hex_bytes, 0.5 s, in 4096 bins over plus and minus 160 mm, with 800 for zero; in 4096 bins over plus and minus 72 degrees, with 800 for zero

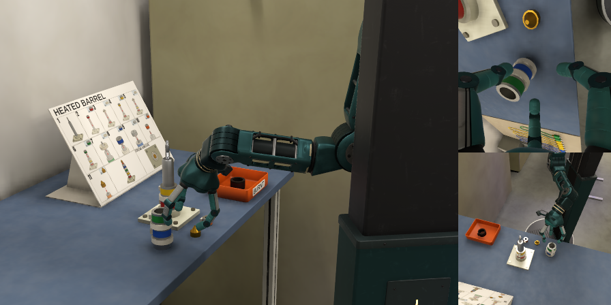R -105 569 1225, -36 93 8, 27 18 -95, 70, tips 0 -43 152, 38 22 152, -38 22 152. Base. Camera 652, 0 32 95, 100 0 0

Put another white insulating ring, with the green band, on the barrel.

71F7889AC800800800853800800800800800800800800800800800800
